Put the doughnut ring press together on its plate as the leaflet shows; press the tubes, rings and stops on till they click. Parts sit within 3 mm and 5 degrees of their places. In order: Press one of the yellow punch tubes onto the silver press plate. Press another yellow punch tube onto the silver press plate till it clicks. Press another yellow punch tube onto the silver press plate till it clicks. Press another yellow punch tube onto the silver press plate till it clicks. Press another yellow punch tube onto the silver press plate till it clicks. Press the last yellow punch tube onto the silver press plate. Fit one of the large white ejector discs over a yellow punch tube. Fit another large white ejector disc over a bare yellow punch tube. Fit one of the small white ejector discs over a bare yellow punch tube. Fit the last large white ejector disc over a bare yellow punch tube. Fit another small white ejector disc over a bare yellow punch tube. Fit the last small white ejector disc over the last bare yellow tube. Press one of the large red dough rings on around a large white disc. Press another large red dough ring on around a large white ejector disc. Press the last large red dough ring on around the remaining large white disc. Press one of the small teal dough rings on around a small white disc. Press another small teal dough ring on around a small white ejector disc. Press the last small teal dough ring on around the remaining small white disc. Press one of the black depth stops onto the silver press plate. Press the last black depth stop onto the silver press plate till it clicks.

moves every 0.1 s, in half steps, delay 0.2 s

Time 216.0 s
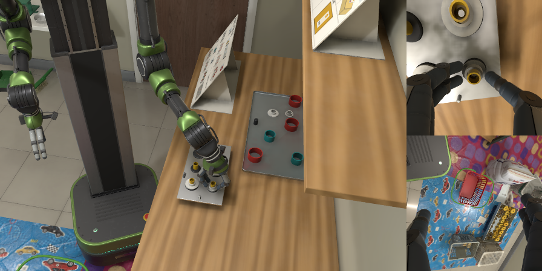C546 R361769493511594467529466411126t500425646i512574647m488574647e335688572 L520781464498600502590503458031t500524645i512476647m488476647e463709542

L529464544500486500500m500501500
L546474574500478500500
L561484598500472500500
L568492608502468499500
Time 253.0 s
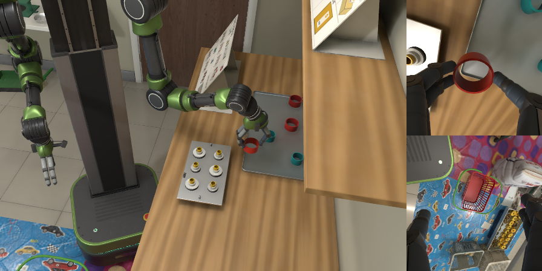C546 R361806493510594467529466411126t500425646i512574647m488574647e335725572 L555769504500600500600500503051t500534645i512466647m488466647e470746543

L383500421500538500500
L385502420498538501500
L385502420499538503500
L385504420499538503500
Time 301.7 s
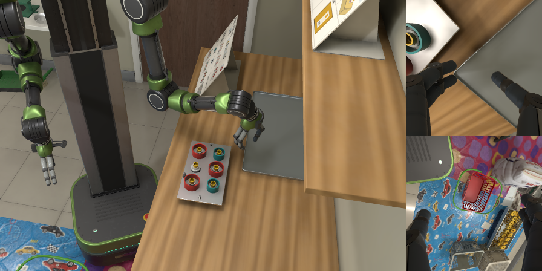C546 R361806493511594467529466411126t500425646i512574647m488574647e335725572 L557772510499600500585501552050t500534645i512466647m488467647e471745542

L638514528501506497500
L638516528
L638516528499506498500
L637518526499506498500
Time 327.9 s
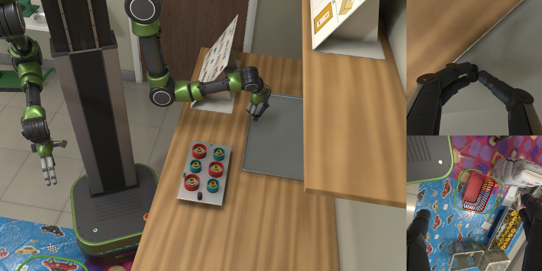C546 R361806493511594467529466411126t500425646i512574647m488574647e335725572 L568782559500600500584500555008t500513645i512489647m488488647e470746549

L412452425500490500500
L401470415501488502500
L397486412501488502500
L395496411501488502500
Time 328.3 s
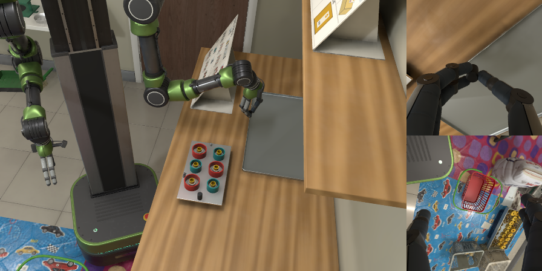C546 R361806493510594467529466411126t500425646i512574647m488574647e335725572 L557770549501600500581499559008t500513645i512489647m488488647e465746549

L395502411498488501500
L395504411498488501500
L395508411499488503500
L397512412501488502500
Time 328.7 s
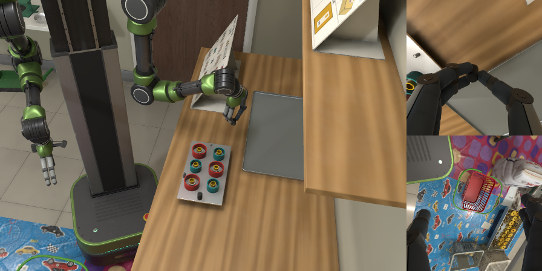C546 R361806493510594467529466411126t500425646i512574647m488574647e335725572 L539769535501600500577499564008t500513645i512489646m488488647e453746551

L413520423501490502500
L431526439498492501500
L457534462
L478536479
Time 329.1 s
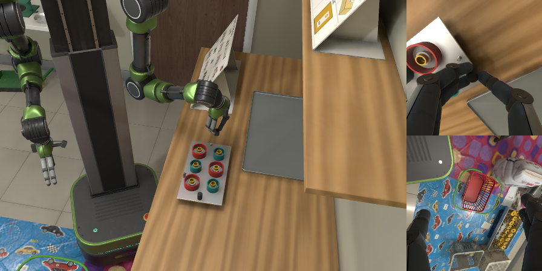C546 R361806493511594467529466411126t500425646i512574647m488574647e335725572 L523770521501600501572499569008t500513645i512489646m488488647e448746558

L491528491t500494498i500504499m500506498
hold
hold
hold
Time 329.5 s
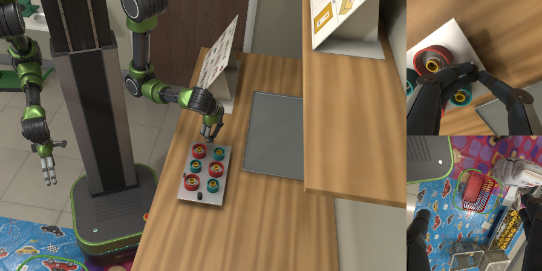C546 R361806493511594467529466411126t500425646i512574647m488574647e335725572 L519775518500600500571500570008t500513645i512489647m488487647e447745561

L499502498
L499502498501500502500
L500506500498500505500
L501510502496500506500
L500514500496500506500
L499516498
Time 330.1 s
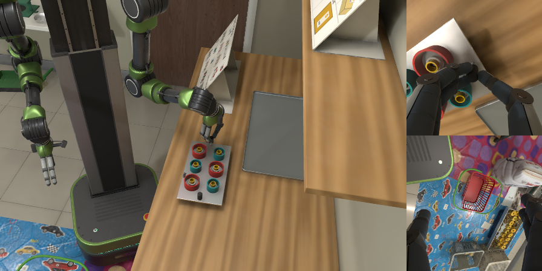C546 R361806493511594467529466411126t500425646i512574647m488574647e335725572 L519776518499600499571501570008t500513645i512489647m488487647e447745560

L499520498
L499524498t500496498i500503499m500505498
L497522499t500499500i500501500m500502500
Lt500501500i500499500m500499500
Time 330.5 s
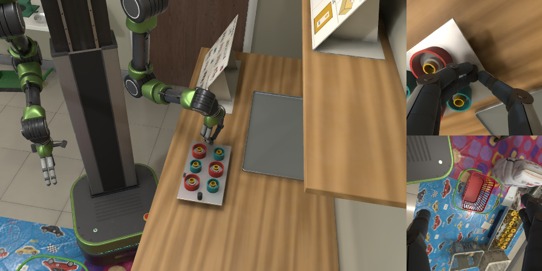C546 R361806493511594467529466411126t500425646i512574647m488574647e335725572 L519778518497600497571504570008t500513645i512489647m488487647e446745560

Lt500502500i500498500m500498500
L498498496t500503500i500496500m500496500
L498482495503500497500
L498466495506500493500t500502500
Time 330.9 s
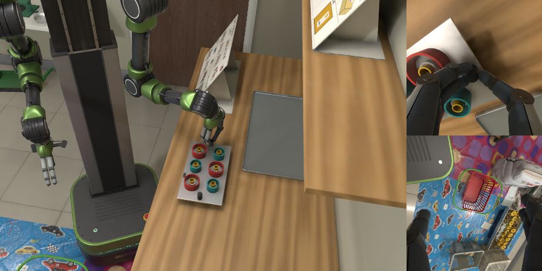C546 R361806493511594467529466411126t500425646i512574647m488574647e335725572 L519781518497600497571504570011t500515646i512488647m488486647e446745561

L498468495
L498482496t500495500i500505500m500506500
L498496496501500497500i500506500
L499504498t500494499i500506499m500507499
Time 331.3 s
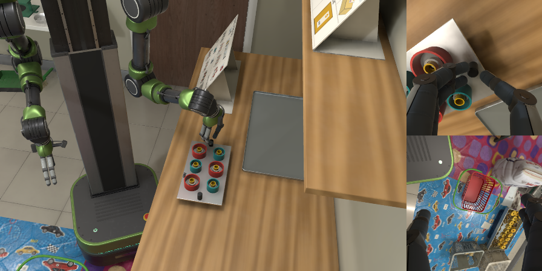C546 R361806493511594467529466411126t500425646i512574647m488574647e335725572 L519777518499600500571501570016t500517646i512484647m488483647e447745561

L499508498t500494499i500506499m500507499
L499510498t500495500i500506500m500507500
L498516496t500496500i500505500m500506500
L498524496t500500501i500501500m500501500
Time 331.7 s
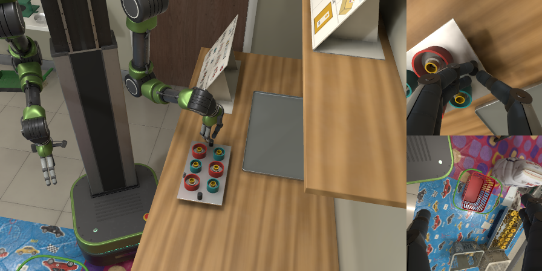C546 R361806493511594467529466411126t500425646i512574647m488574647e335725572 L519776518500600500571500570003t500511645i512491647m488490647e447745561

L497534499t500496498i500503498m500504498
L500540500t500494497i500504498m500504498
L500540500t500494498i500504499
L500536500
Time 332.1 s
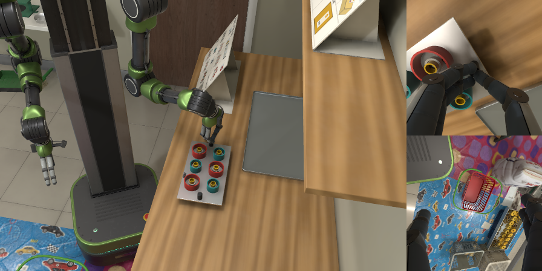C546 R361806493511594467529466411126t500425646i512574647m488574647e335724572 L519777517501600499571500570000t500508645i512495646m488495646e446745561

L500520500
L500500500
L500482500t500498499i500501500m500501500
L500466500t500505500i500494500m500494500
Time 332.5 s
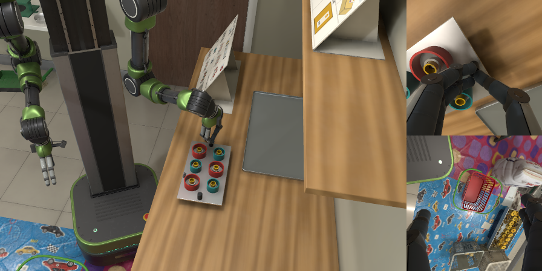C546 R361807493511594467529466411126t500425646i512574647m488574647e335725572 L519778517502600499571499570000t500508645i512494645m488495646e446745561

L497466499t500511501i500489501m500489501
Lt500511501i500489501m500489501
hold
hold
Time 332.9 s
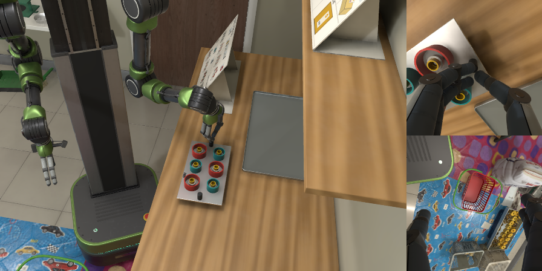C546 R361806493510594467529466411126t500425646i512574647m488574647e335725572 L519773518500600500571500570004t500511645i512490646m488491646e447745560

hold
L513488501500498500500t500504500i500496500m500496500
L528474505t500512500i500488500m500487500
L552452509t500520500i500480500m500480500
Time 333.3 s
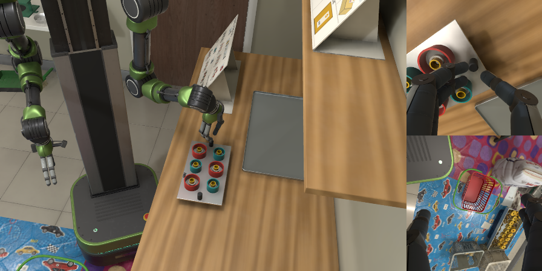C546 R361806493511594467529466411126t500425646i512574647m488574647e335725572 L519773518500600500571500570017t500518645i512483647m488484647e447745560

L567440514t500517500i500482500m500482500
L565440513500502500500
L551452510
L528472505
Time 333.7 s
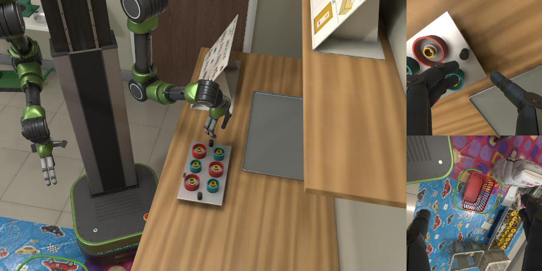C546 R361806493511594467529466411126t500425646i512574647m488574647e335725572 L526766519500600499571500571051t500535646i512467647m488467647e453746554

L512488501502500499500
hold
hold
hold
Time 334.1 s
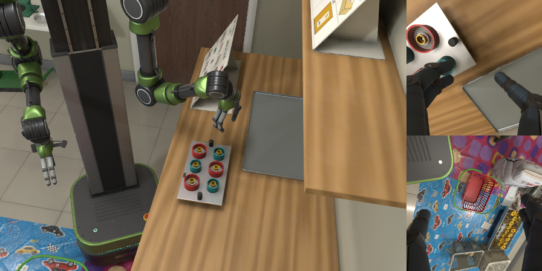C546 R361806493511594467529466411126t500425646i512574647m488574647e335725572 L533759521500600499571500570059t500539645i512462647m488462647e459747549

hold
hold
hold
hold
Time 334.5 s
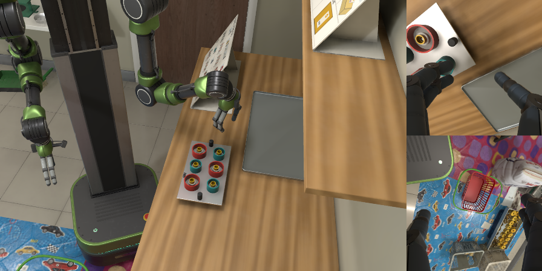C546 R361806493511594467529466411126t500425646i512574647m488574647e335725572 L533759521500600500571500570059t500539645i512462647m488462647e459747549

hold
hold
hold
hold
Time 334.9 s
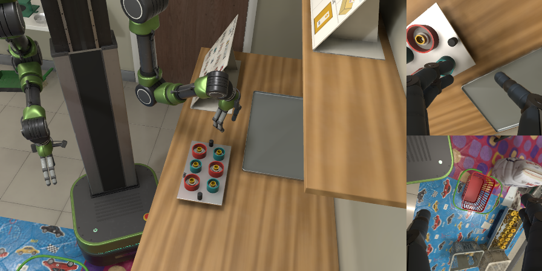C546 R361806493511594467529466411126t500425646i512574647m488574647e335725572 L533759521500600500571500570059t500539645i512462647m488462647e459747549

done
